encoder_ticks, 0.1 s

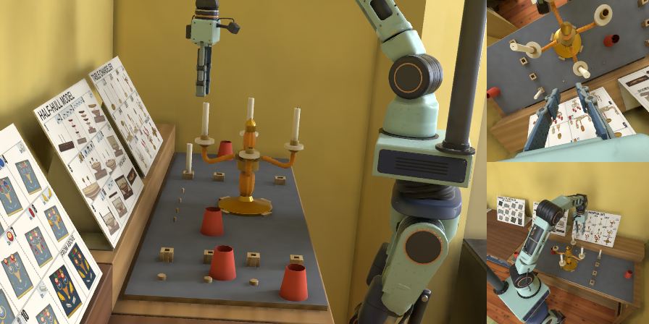R joints 20 34 28 80 -16 70 4, 584 -7 1129, 0 0 -100, -11 99 0, 39. Torso joints 439. Base. Camera 8 1759 1418, 24 -94 -26, -96 -26 6
2271,2430,2372,2962,1864,2843,2096,39,439,0,0,2048

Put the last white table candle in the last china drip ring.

2296,2485,2354,2912,1850,2838,2041,39,439,0,0,2048
